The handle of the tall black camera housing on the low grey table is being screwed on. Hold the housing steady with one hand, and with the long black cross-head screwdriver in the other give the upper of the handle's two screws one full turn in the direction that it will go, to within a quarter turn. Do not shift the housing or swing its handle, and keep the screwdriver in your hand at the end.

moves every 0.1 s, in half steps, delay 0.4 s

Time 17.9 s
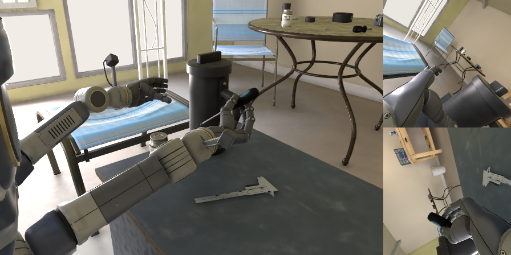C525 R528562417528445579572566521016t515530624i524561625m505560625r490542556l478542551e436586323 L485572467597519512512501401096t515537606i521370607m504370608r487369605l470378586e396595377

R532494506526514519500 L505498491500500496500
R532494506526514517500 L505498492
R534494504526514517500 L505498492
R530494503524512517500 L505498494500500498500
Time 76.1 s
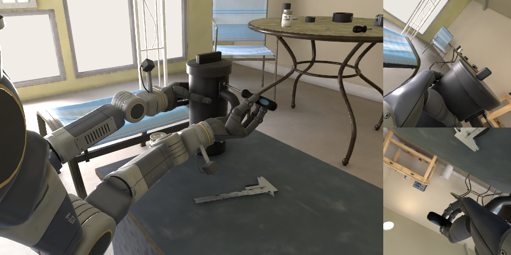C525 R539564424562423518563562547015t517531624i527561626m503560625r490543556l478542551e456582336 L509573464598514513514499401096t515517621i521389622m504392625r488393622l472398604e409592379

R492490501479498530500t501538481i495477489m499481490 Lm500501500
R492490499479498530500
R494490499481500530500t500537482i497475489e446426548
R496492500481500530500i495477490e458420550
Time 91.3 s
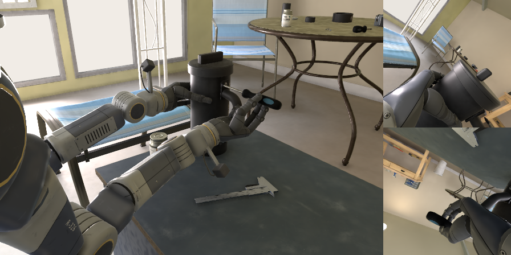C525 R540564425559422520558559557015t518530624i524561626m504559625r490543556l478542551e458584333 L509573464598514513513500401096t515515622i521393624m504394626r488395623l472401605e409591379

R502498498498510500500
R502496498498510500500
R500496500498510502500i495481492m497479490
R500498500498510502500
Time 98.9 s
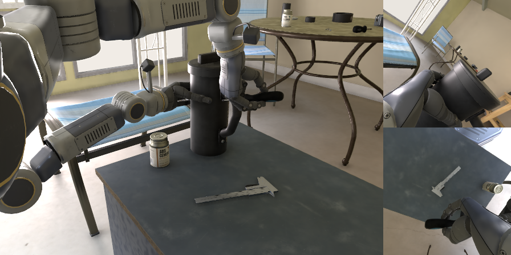C525 R540561424578553535451585482014t509531623i526558624m512563625r490543556l478542551e454513367 L509573464598513513513500401096t515514622i521392623m504394626r488395622l473402606e409592379

R498496498519502474500t503534485i496483493m501486493
R498500498519502474500 Lt500466506m500513501
R496504496519500474500t502533486i496484494
R498506496517500474500
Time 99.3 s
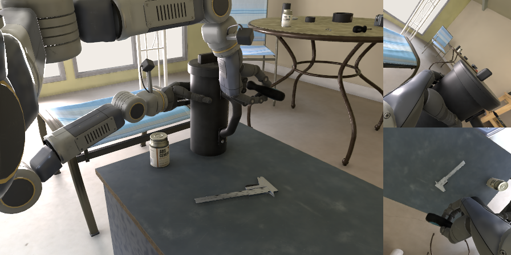C525 R541557423584538539463592489016t516530624i525561625m504560625r490543556l478542551e445514366 L509573464598513513513500401096t515515622i521392623m504395626r487395623l473402606e409592379

R498506498517500476500
R498506498519500476500t501532486i498482493
R500506498519500474500e478558483
R500506498519500474500 Lt500465506i500509503m500512501r501505501
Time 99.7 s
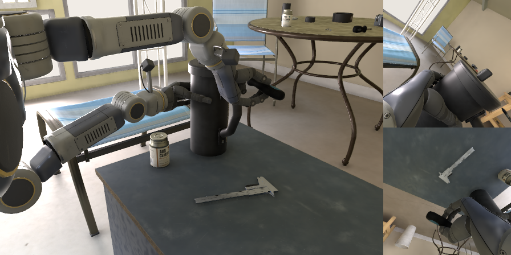C525 R541556423589515543482598503016t517530624i523561625m506560625r490543556l478542551e434521364 L509572464598513513513500401096t515516622i521393623m504395626r487396623l473402606e409592379

R500506498519500476500
R500506498519502476500
R500506500519502474500t500532487i497483494 Li500510503r500506501
R500506500517500476500
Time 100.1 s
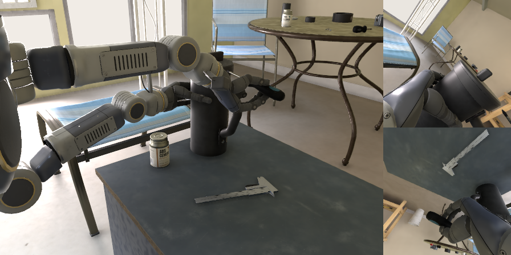C525 R541556423590492543501599517016t517530624i524561625m506560625r490543556l478542551e428532360 L509572464598513513513500401096t515516622i521393623m504395626r487396623l473402606e409592379

R500504500510498485500
hold
hold
Rt502533486i497486494
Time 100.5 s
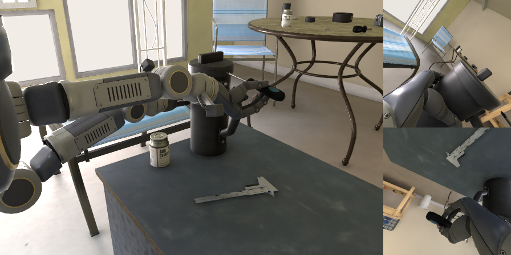C525 R541557423587469539520593531016t517530624i525561625m506560625r490543556l478542551e426546356 L509573464598514513513500401096t515515622i521392623m504395626r488395623l473402606e409591379

hold
hold
R500500498
hold
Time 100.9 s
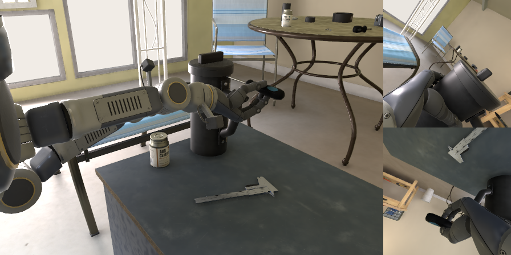C525 R541557423584461538526590535016t515529624i525560625m506560625r490543556l478542551e427552353 L509572464598513513513500401096t515515622i521392623m504395626r487396623l473402606e409591379

R500500498
hold
hold
R498510500500502500500
R496520502498506500500 Lt499465505
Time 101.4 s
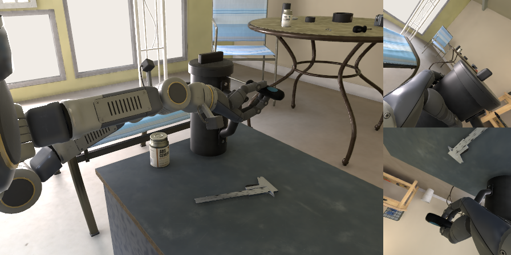C525 R541558423584461538526590535016t515529624i525560625m506560625r490543556l478542551e427552353 L509572464598513513513500401096t515515622i521392623m504395626r487396623l473402606e409592379

R496522504496508500500
R496520504496506500500
R498512502
R498502502 Lt499464505
hold
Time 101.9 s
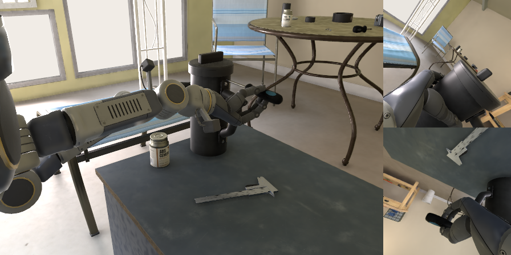C525 R540561424585462536527591533016t515529624i525560625m506560625r490543556l478542551e428556352 L509573464598513513513500401096t515515622i521392623m504395626r487396623l473402606e409592379

hold
hold
R494498503500502500500 L502498496
R491496507498502502500 L503498494
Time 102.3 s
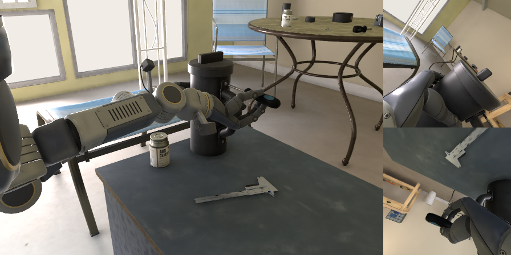C525 R540563424586462535527591531016t515529624i525560625m506560625r490543556l478542551e430560350 L509573464598514513513500401096t515515622i521392623m504395626r487396623l473402606e409591379

R491494505490500513500
R492490503483498524500 L505498492t501464505
R492488503479498530500
R494490503478498532500
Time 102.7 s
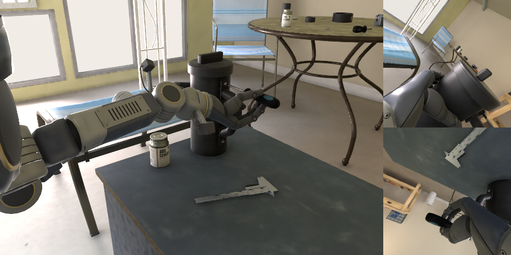C525 R539563425586463534528591530016t516529624i525560625m506560625r490543556l478542551e430560350 L509573464598513513513499401096t514515622i521392623m504395626r487395623l473402606e409591379

R494490503478498532500t502533486i496484494m499486494
R494488503476498532500
R495490506476498534500
R495490506478498534500
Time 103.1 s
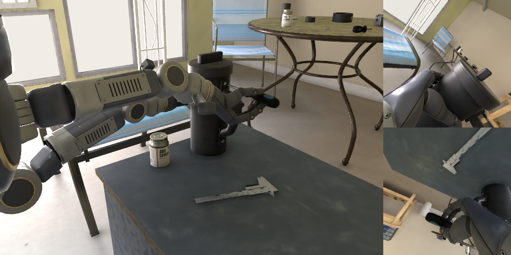C525 R539563425591483538511598518016t516530624i525560625m506560625r490543556l478542551e427545357 L509573464598513514514500401096t515514622i521392623m504394626r487395623l473402606e410591379

R496488504478498532500t501531487i496481493m499484492
R496488504479498530500
R498492504488498521500
hold
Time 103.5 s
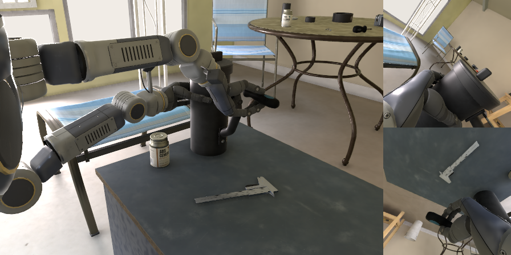C525 R539562425592512539487599501016t517531624i525562626m506561626r490543556l478542551e432529363 L509573464598513514514500401096t515514622i521391623m504394626r487395622l473402606e410591379

hold
hold
R493496505492500513500
R495492508485498523500
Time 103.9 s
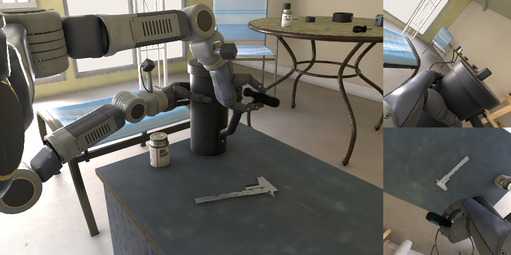C525 R539561425588532536470595489016t516531624i524562626m504561626r490543556l478542551e441519366 L509573464598514514514500401096t515514622i521391623m504394626r487395622l473402606e410591379

R497490506483498526500
R497492506481498528500 Lt499466505m501515501r501508502
R497492508481498528500t500530487i497481492m501484492
R497492506483498526500
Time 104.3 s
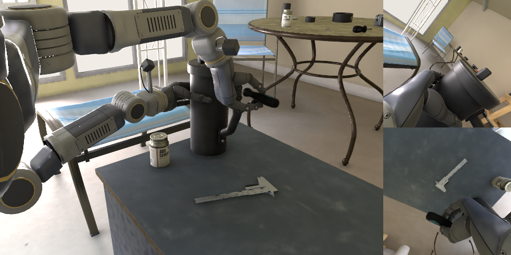C525 R539561425587536535467593487016t516531624i524562626m504561626r490543556l478542551e444518366 L508573464598514514514500401096t515514622i521391623m504394626r487395622l473402606e410591379

R496494504490498517500
hold
hold
R496498496 L503498494
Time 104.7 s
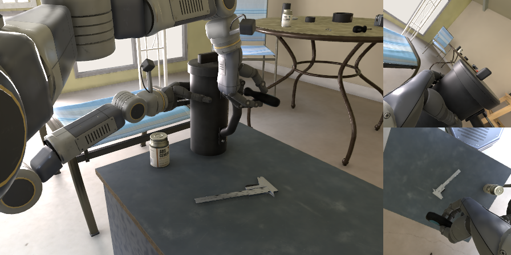C525 R539561426576558528448581472016t517531624i525562626m506561626r490543556l478542551e460513367 L509573464598514514514499401096t515514622i521391623m504394626r488395623l473402606e410591379

R499498492502498500500 L502498496
R501502490509500489500 L502498498
R501504488519500478500
R497504490521500472500
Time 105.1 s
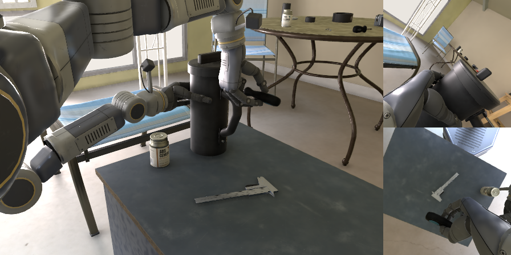C525 R540561425574562526445578470016t517531624i526562626m507561626r490543556l478542551e467512366 L509573464598514514514499401096t515514622i521391623m504394626r488395623l473402606e410591379

R497504494521502470500
R498506496521502470500 L500498498
R498506496521500470500
R498506496521500470500t504531487i496484493m499483491
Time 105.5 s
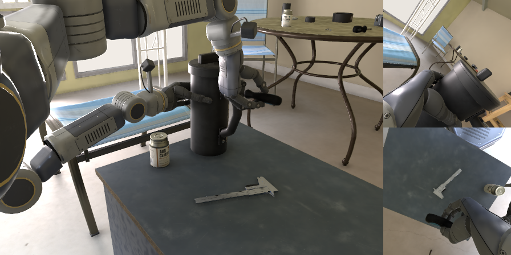C525 R540561424578554531451584476016t514530624i525560625m507561626r490543556l478542551e456513367 L509573464598514513513500401096t515514622i521392623m504394626r488395623l473402606e409591379

R498506496521500470500
R498506498521500470500 Lt501465505m500514500
R498506498521502470500
R498506498521502470500
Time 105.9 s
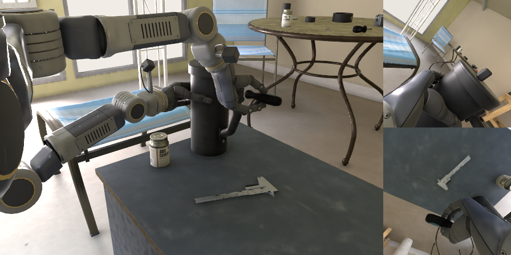C525 R540562424589526538475596493016t514530624i525560625m507561626r490543556l478542551e440519365 L509573464598514513513500401096t515514622i521392623m504394626r488395623l473402606e409591379

R500506498521500470500
R502506498521500470500
R502506498521500470500t505532487
R500506500521500470500
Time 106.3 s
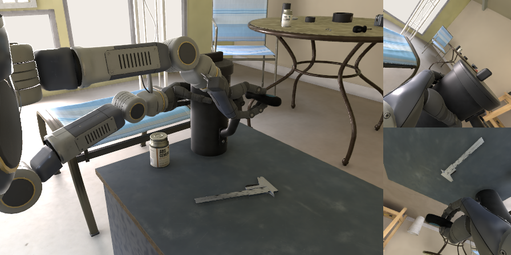C525 R540562424592499539497600509016t514530624i525560625m508561625r490543556l478542551e430531362 L509573464598514513513500401096t515514622i521392623m504394626r488395623l473402606e409591379

R500506502521500472500
R502506502521500472500
R502506502521500472500
R498506500514500483500
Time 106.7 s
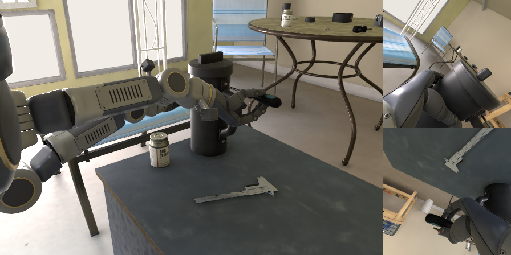C525 R540563423589472536520595525016t515530624i525560625m508561625r490543556l478542551e427547356 L509573464598514513513500401096t515514622i521392623m504394626r488395623l473402606e409592379

Lt502465505m500514501r500508501
hold
R500498498500500500500
Rt505533487i496484494
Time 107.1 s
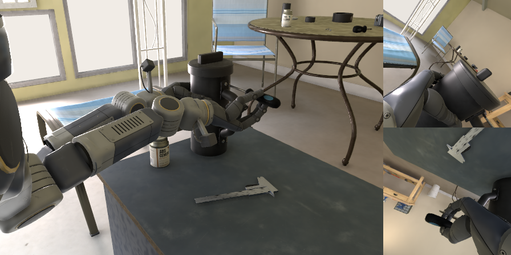C525 R540563424581451531537585537016t515530624i525560625m508561625r490543556l478542551e436570345 L509573464598514513513500401096t515514622i521392623m504394625r488395623l473402606e409592379

R502498498504494500500
R502496498506490501500
R500496498504492500500
R498496500
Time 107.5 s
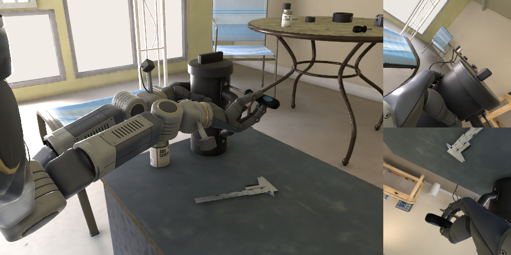C525 R540563424580449530539584539016t515530624i525560625m508561625r490543556l478542551e437572343 L509573464598513513513500401096t515514622i521392623m504394626r488395622l473402606e409592379

R498498502
hold
hold
R500498498498504500500
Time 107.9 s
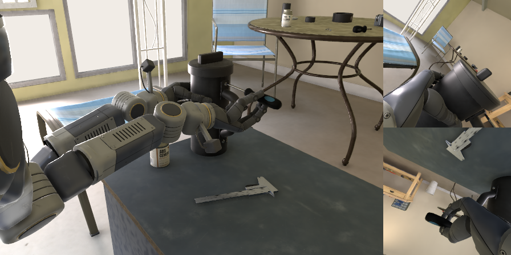C525 R540563424579448533536583543016t517530624i525560625m508561625r490543556l478542551e437573342 L509573464598513513513500401096t515514622i521392623m504394626r488395622l473402606e409592379

R500498500494506497500
R498498500496504498500
R498498500
R498498500
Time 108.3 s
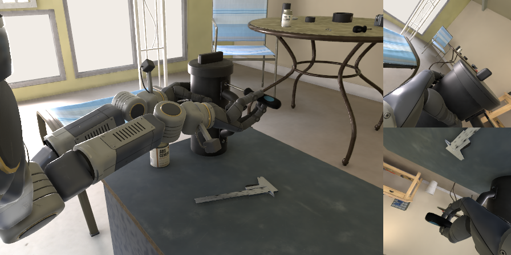C525 R540563425579448533537583543016t517530624i525560625m508561625r490543556l478542551e437573342 L509573464598513513513500401096t515514622i521392623m504394626r488395622l473402606e409592379

hold
hold
hold
hold
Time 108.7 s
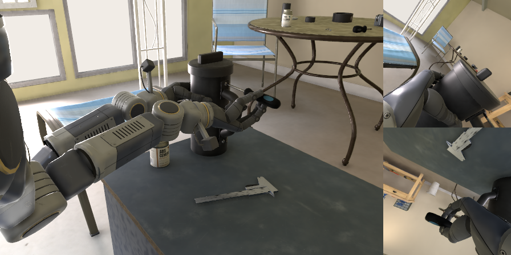C525 R540563425579448532539583540016t517530624i525561625m508561625r490543556l478542551e438573343 L509573464598513513513500401096t515514622i521392623m504394626r488395622l473402606e409592379

R498498500
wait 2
R493496505498500500500 L502498496
R491494509496502502500 L503498494
R491492507488500513500 L505498492
R494490503481498524500
R492488501479498530500
R490490501478498532500
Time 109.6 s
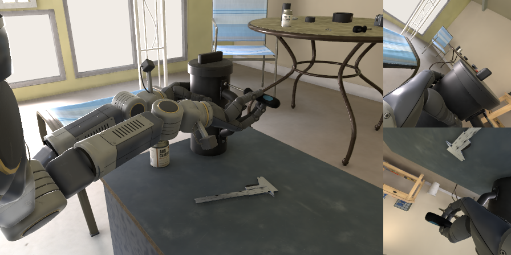C525 R540563426580448532539584539016t517530624i526561625m508561625r490543556l478542551e438572343 L509573464598513513514500401096t516514623i521391623m504394625r487395622l473402606e409592379

R492492501478498532500
R494492503476498532500 Lt500467505m500515501r500510502
R494490503476498532500
R494490503478498534500
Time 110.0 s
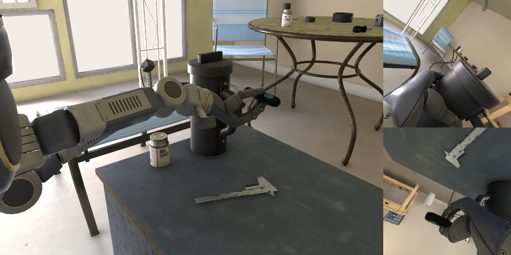C525 R540562426586465537526592528016t518530624i526561625m508561625r490543556l478542551e429556352 L509573464598513514514500401096t516513623i521391623m504393625r487394622l473402606e410591379

R496490504478498534500
R496490504479498530500
R496492504486498519500 Lt499467505r501510502
hold
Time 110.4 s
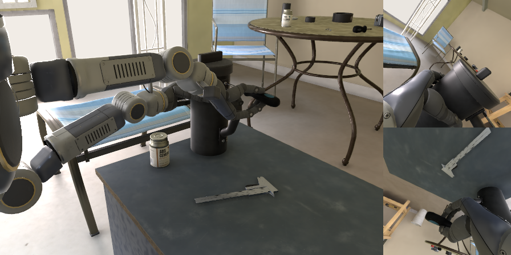C525 R539562426591492541503599512016t518530624i526561626m508561625r490543556l478542551e429535360 L509573464598513514514500401096t516513623i521391623m503393625r487394622l473402606e410591379

hold
hold
R494496503493500511500
R494494503485500523500
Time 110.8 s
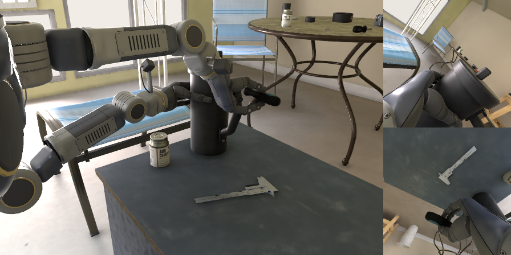C525 R539561426590516541484599497016t518530624i526561626m508561625r490543556l478542551e435523364 L509573464598513514514500401096t516513623i521391623m503393625r487394622l473402606e410591379

R496492504485498526500 Lt498467505m501515501
R497492506483498524500
R497492506483498524500
R496492504485498524500
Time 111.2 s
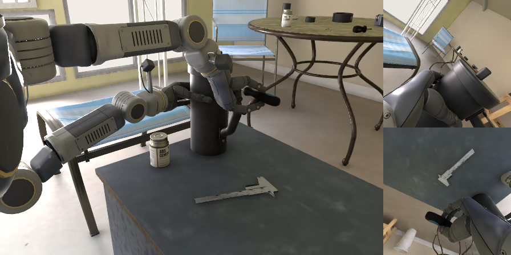C525 R539561426589522539479597493016t518530624i526561626m508561625r490543556l478542551e437522364 L509573464598513514514500401096t516513623i521391623m503393625r487394622l473402606e410591379

R498494498490498515500 L503498494
R501496494 L500498498
R503500490 L498500500
R508500487
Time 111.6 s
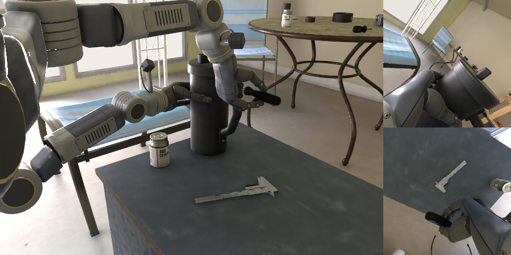C525 R539561426583542536462591481016t518531624i526561626m508561625r490543556l478542551e447515366 L509573464598513514514500401096t516514623i521391623m504393625r487394622l473402606e410591379

R507500489
hold
R498498496500502502500 L498498500
hold
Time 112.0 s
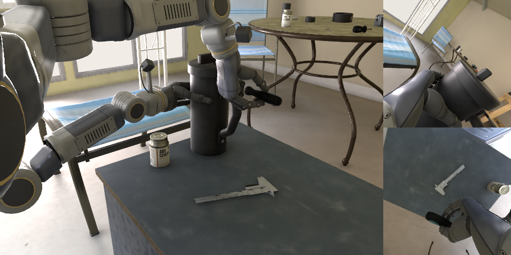C525 R540560425581547535458588478016t518530624i526561626m508561625r490543556l478542551e451513367 L509573464598513513513500401096t514514622i521392623m504394626r488395622l473402606e409592379

Rt501532486
R500498498 Lt499475505i500508503m500511501r500507502l500499500
R502498496 Lt500492503i500503501m500504501r500502501
R505498492 Lt500501500i500499500m500499500r500499500
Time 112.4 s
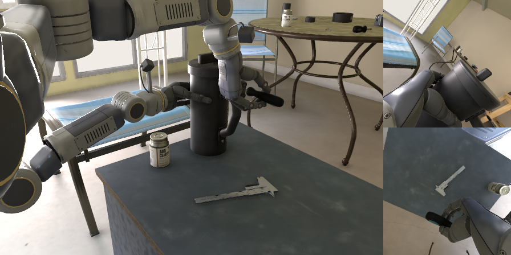C525 R541561424581547535458588479016t518530624i526561626m508561625r490543556l478542551e451513367 L508573464598513513513500401096t514514622i521392623m504394626r488395622l473402606e409592380

R508496485 Lt500502499i500497499m500498499r500498499l500498499
R513492477 Lt500503499i500496498m500497498r500497498l500497499
R517486474 Lt500504498i500496497m500496497r500496497l500497498
R519484472 Lt500509494i500489492m500488492r500488492l500485490
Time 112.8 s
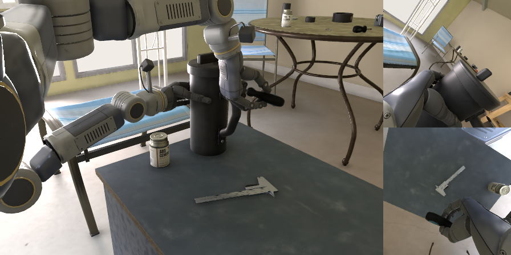C525 R541560424581548534457588479016t517530624i526561626m508561625r490543556l478542551e452513367 L508573464598514513513500401096t514516622i521392623m504394626r488394622l473402605e409592380

R519484470 Lt500512492i500488491m500489492r500484489l499481485
R519484472 Lt501509494i500490493m500488492l498483487
R514486479 L494498497t500505497i500495496
R508490487 L486498496l499496496
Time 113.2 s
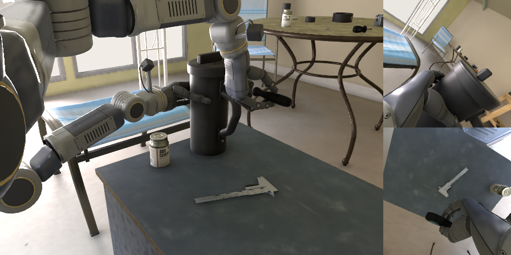C525 R544559419581548535457588479016t517530624i526561626m508561625r490543556l478542551e452511367 L508573464598514513513499401096t514521620i521388621m504389623r487390620l473400605e409592380

R503496492 L474498495t500500499m500499499l499497497
R500498496 L464498494t499500499
L453500493t500500499
L445498490
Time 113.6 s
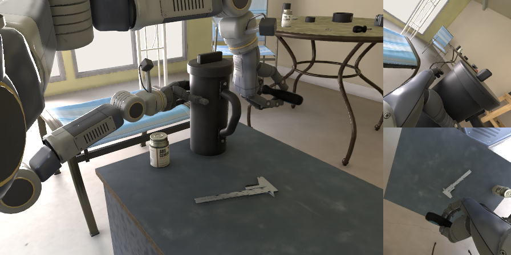C525 R548556414581548535457588479016t517530624i526561626m508561625r490543556l478542551e452509366 L508573464598514513513499401096t515531613i521376612m504376614r487376610l471381591e409592380

L441498489t501500500
L443500492
L451498492
L461498492
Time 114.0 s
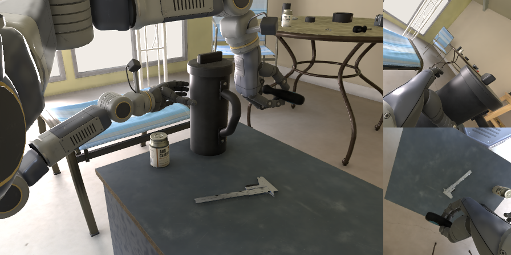C525 R548556414581548534457588479016t517530624i526561626m508561625r490543556l478542551e452509366 L499573463598514513513499401096t514531612i521376612m504376614r487375610l471379588e403593378

L473498493
L482498496
hold
hold
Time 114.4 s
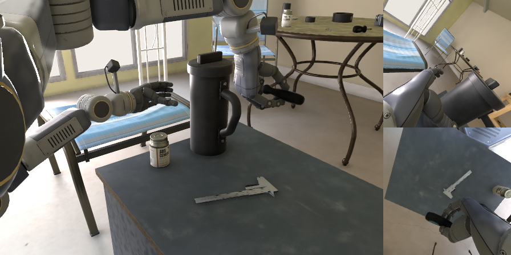C525 R548556414581548534457588479016t517530624i526561626m508561625r490543556l478542551e452509366 L487573462598514513513499401096t515531612i521376612m504376614r487375610l471379588e394595374

hold
hold
hold
hold
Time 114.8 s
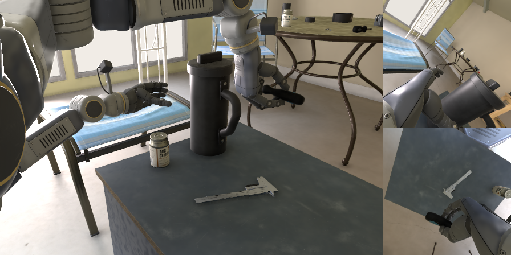C525 R548556414581548534457588479016t517530624i526561626m508561625r490543556l478542551e452509366 L484573461598514513513499401096t515531612i521376612m504376614r487375610l471379588e391596372

hold
hold
hold
hold
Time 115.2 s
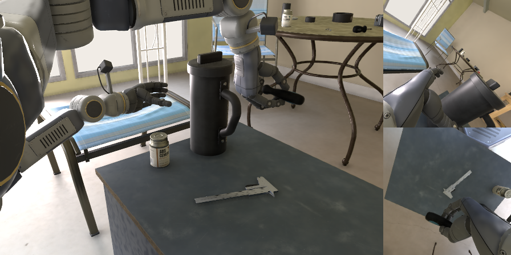C525 R548556414581548534457588479016t517530624i526561626m508561625r490543556l478542551e452509366 L484573461598514513513499401096t515531612i521376612m504376614r487375610l471379588e391596372

hold
hold
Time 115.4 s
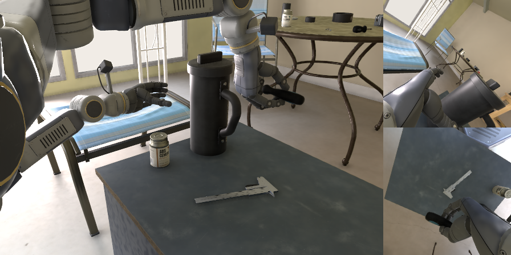C525 R548556414581548534457588479016t517530624i526561626m508561625r490543556l478542551e452509366 L484573461598514513513499401096t515531612i521376612m504376614r487375610l471379588e391596372

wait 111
Rt502532486i496484494
done
